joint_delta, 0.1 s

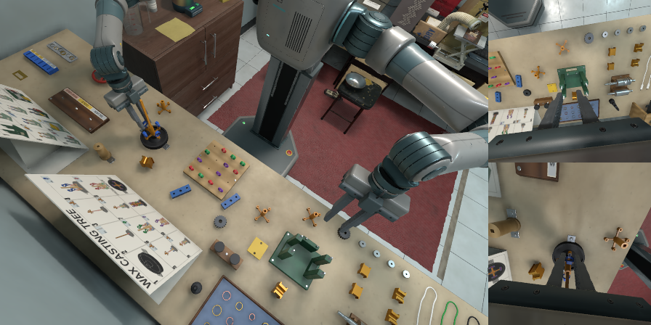R joints 74 50 -80 98 -92 79 136, 624 -264 923, -1 23 -97, -100 0 1, 21. L joints 98 70 -84 108 -93 89 -142, 604 454 1120, 26 0 -97, 0 100 0, 35. Torso joints 758. Base. Camera 906 287 1696, -44 -18 -88, -58 81 12

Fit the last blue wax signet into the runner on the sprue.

R496500499498497497498479 B500500500
